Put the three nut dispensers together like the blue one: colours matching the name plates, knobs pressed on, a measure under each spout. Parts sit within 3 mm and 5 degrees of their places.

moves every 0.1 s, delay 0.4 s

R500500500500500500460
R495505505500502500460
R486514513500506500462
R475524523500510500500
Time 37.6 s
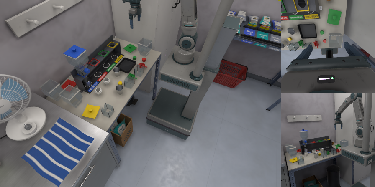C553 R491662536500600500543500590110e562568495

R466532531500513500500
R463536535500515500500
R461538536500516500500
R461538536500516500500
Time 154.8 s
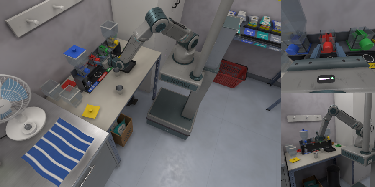C553 R422692468415527545546500589048e521603441

R534501477499499498500
R537507470498499496532
R538516462497500494500
R540523456496500493500e518500481
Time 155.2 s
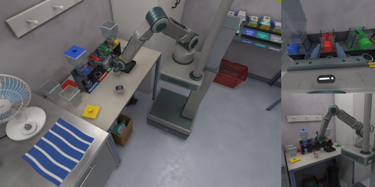C553 R425692467415527545547500589048e523602441

R540526454496499492500e517502481
R539525456496499491500e515502484
R535522460496499492500
R529519466497499494500
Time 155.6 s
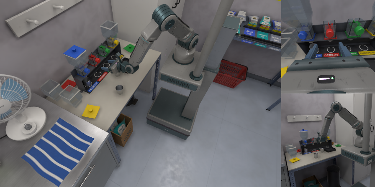C553 R440695454416532543546500589080e531598436

R521514476498499495500
R514509484498499497500
R508504491
R505503495499500499500
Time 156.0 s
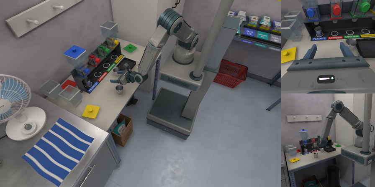C553 R457705435420544540544500590080e537599429

R502501497
R501500499500500499500
hold
hold
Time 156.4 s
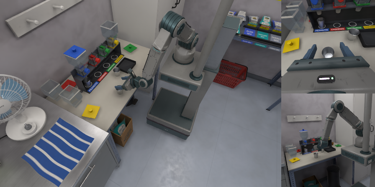C553 R464709427421549538543500590080e539600426

R496514501
R493526502
R492530502
R494525502
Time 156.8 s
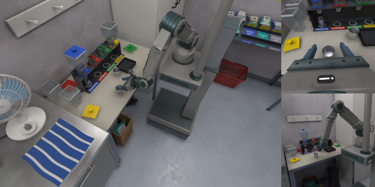C553 R464710427422550538543500590080e539600426

R496522502
R496520502
R497513501
R499505501
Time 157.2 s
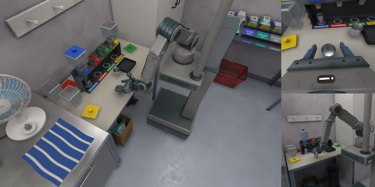C553 R462718427422550538543500590080e535607423

R500501501
hold
hold
R500500500500500500467
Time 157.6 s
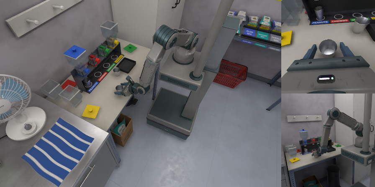C553 R460726428422550538543500590080e532613420

hold
hold
hold
hold
